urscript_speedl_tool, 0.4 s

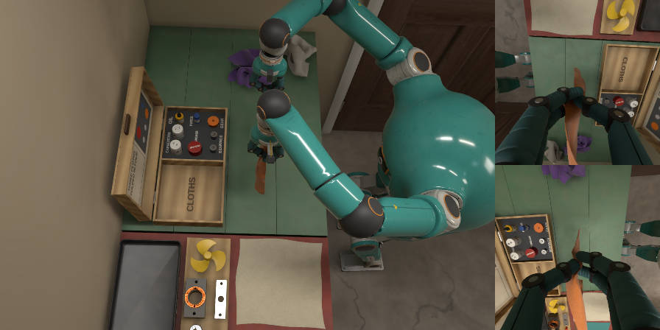R 97 1088 766, -1 100 0, 100 1 -2, 0, tips 0 -5 141, 12 6 145, -12 5 144. L 90 1076 552, 0 100 0, -100 0 2, 0, tips 0 2 142, 12 0 143, -12 -7 145. Base. Camera 2126, 4 90 44, 100 -4 0

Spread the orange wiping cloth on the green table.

speedl(in_tool([0.003, -0.064, 0.031, 0.00, 0.00, 0.00]), a=5) # right
rq_move(255) # right
set_thumb([0.000, 0.000, 0.000]) # right
set_index([0.000, 0.000, 0.000]) # right
set_middle([0.000, 0.000, 0.000]) # right
speedl(in_tool([0.004, 0.063, 0.001, 0.00, 0.00, 0.00]), a=5) # left
rq_move(255) # left
set_thumb([0.000, 0.000, 0.000]) # left
set_index([0.000, 0.000, 0.000]) # left
set_middle([0.000, 0.000, 0.000]) # left
set_base([0.000, 0.000, 0.000])
